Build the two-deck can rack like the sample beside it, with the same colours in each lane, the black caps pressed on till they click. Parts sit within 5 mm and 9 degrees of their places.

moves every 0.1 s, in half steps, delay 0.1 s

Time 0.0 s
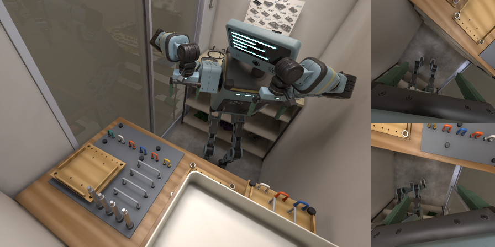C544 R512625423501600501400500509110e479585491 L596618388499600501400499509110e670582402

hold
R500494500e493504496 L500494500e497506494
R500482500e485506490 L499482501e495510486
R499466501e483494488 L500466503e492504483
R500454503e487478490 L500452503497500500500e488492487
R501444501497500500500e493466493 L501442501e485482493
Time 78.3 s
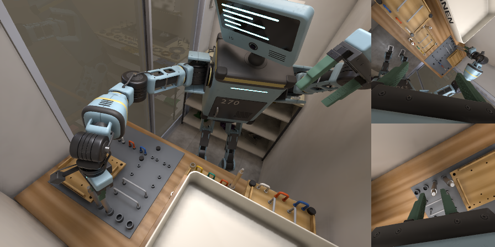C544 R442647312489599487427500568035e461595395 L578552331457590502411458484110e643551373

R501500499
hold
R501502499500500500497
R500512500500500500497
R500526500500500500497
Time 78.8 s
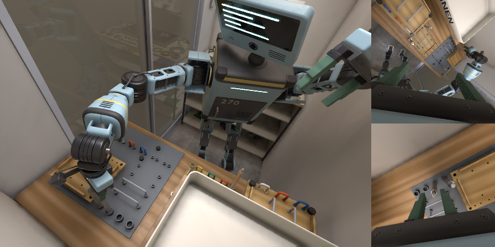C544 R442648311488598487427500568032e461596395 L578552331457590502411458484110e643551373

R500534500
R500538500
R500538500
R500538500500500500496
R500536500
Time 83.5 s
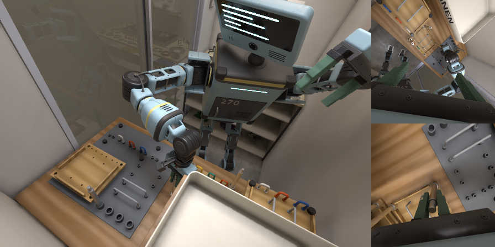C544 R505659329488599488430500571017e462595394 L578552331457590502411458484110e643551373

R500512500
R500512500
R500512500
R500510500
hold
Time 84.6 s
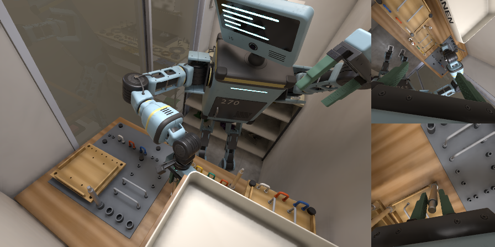C544 R505662329488599488430500571028e462597394 L578552331457590502411458484110e643551373

R500490500
R500468500
R500442500
R500424500
R489422497500502500500
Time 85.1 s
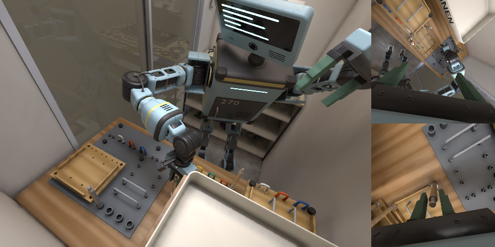C544 R505656329488598488430500571028e461594394 L578552331457590502411458484110e643551373

R463434494500504500500
R434456491500506500503
R411478488500508500500e480494528
R398496486500508500500e480500528
R394500485500508500500e481504526
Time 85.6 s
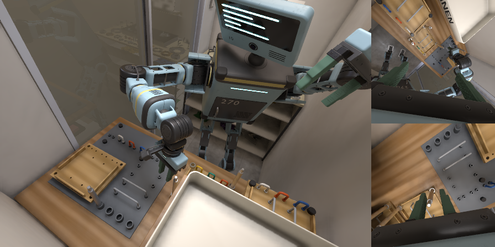C544 R493641327487598488433500574031e458590399 L578552331457590502411458484110e643551373

R393500486500510500500
R396502486501510501500
R394502485501508501500
R394498485500508500500
R394498485499510501503
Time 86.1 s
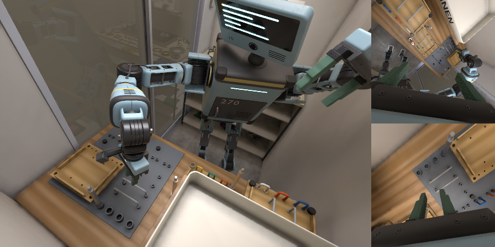C544 R464641323487599490439500579031e455592404 L578552331457590502411458484110e643551373

R396500486499510501500
R398502486499508501500
R406506485500508500500
R425516488501506501500
R458532493
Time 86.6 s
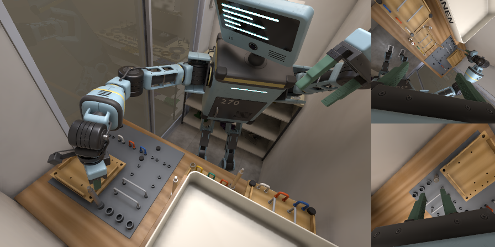C544 R437642319486599491446500584034e457593400 L578552331457590502411458484110e643551373

R485536495
R497520497
hold
hold
R500514500499502501500
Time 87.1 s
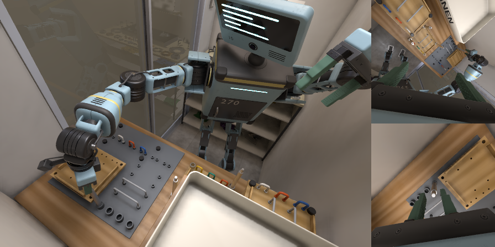C544 R431647318485599491447500585034e459596397 L578552331457590502411458484110e643551373

R500530500497502500497
R500538500
R501538499
R503540500
R501538501500500500496
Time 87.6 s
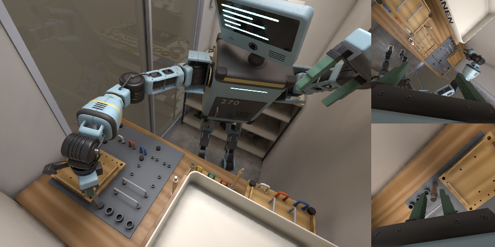C544 R431655317485598490447501585031e458599398 L578552331457590502411458484110e643551373

R499536501
R499532499
R500520500
Re500494497
hold
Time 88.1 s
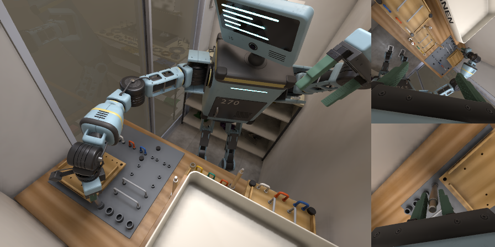C544 R431663317485598490447501585027e458603398 L578552331457590502411458484110e643551373

R500498500500500500473
R500500500
hold
hold
hold
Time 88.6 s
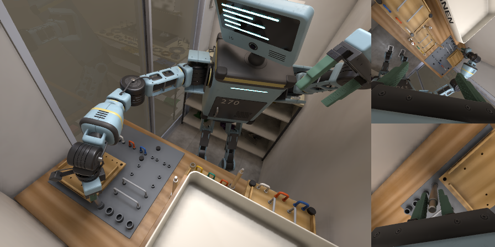C544 R431663318485598490447501585019e458602398 L578552331457590502411458484110e643551373

hold
R500496500
R500474500
R503448500
R517430509500498500500
R536428518
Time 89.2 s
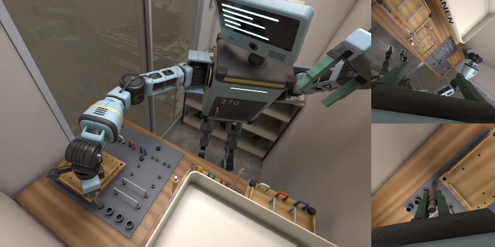C544 R431658318485598490447500585017e458600398 L578552331457590502411458484110e643551373

R563444531500496500500
R584464541501494499500
R595478547501494499500
R598486547501494499500
R599496549501494499500
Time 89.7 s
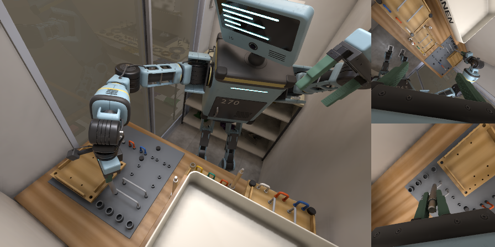C544 R449645326485598490444500583017e451594409 L578552331457590502411458484110e643551373

R599502549501494499500e488496525
R599506549501494499500e493494518
R601508550501494499500
R599506549501494499500
R601508547501494499500
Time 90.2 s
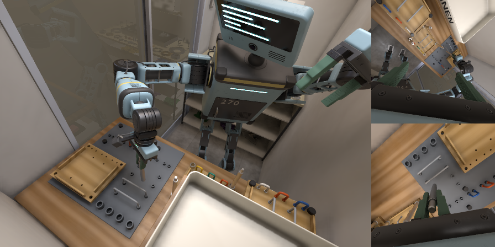C544 R475645340486598489439500579017e448593415 L578552331457590502411458484110e643551373

R601508547501494499500
R599508549501492499500e512490478
R599508549501492499500e515486472
R599506549500494500500e519488465
R599506549500494500500e526486455
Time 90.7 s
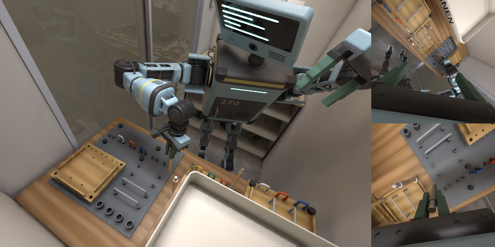C544 R501646354487598489434500575017e451592411 L578552331457590502411458484110e643551373

R598506547501494499500e532484450
R588514543501494499500e538488447
R576520536
R546532522500498497500
R520540509500498497500
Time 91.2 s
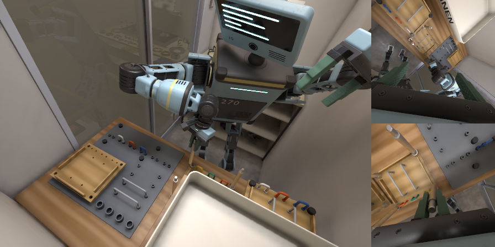C544 R525649366487598488431499572017e459589398 L578552331457590502411458484110e643551373

R503528503
R500510500
hold
hold
R500502500
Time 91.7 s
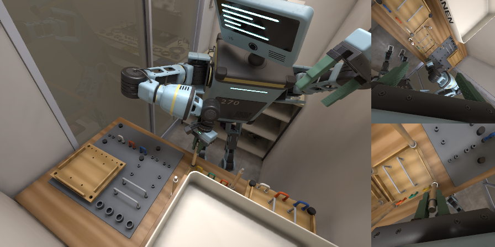C544 R528655367488599488430500572017e460591396 L578552331457590502411458484110e643551373

R500506500499500501500
R500508500
R500506500
R500506500
R499506501
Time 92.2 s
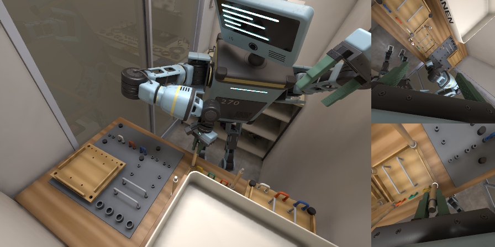C544 R528656367488598488430500572017e461592396 L578552331457590502411458484110e643551373

R499506501
R500508500
R500508500
R500508500
R500510500
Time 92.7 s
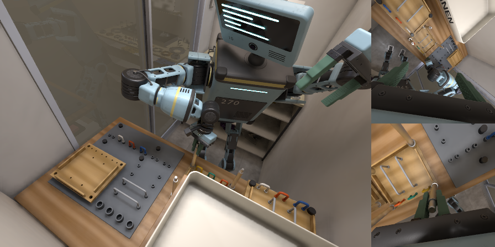C544 R527658367488598488430500572017e461593395 L578552331457590502411458484110e643551373

R500510500
R501510499
R501510499
R500510500
R499510499
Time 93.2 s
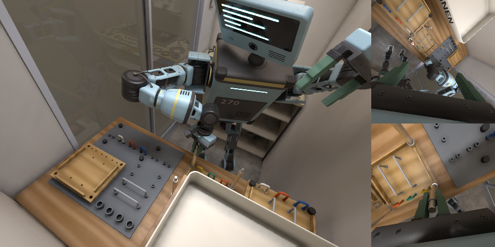C544 R528661367487598488430500572017e461595395 L578552331457590502411458484110e643551373

R499508499
hold
hold
R500500500
hold
hold
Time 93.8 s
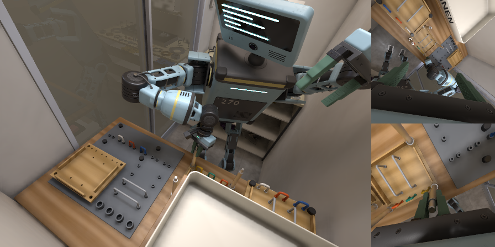C544 R527662367488598488430500572017e461595395 L578552331457590502411458484110e643551373

hold
R500500500500500500511
hold
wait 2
R500498500
R500480500
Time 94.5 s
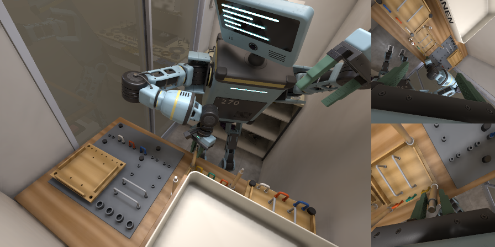C544 R527662367488598488430500572028e461595395 L578552331457590502411458484110e643551373

R500454500
R500430500
R497418500
R472436494500498500500
R439466486503494500500e462494553
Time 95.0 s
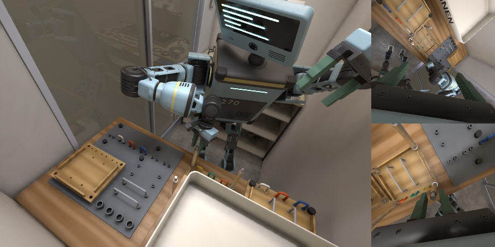C544 R527649367488598487430500572028e460589397 L578552331457590502411458484110e643551373

R413498478506492497500e450516570
R402520475504490496500e452530574
R397530477504490496500e460536571
R397530477504492499500e467528564
R397528474504492499500
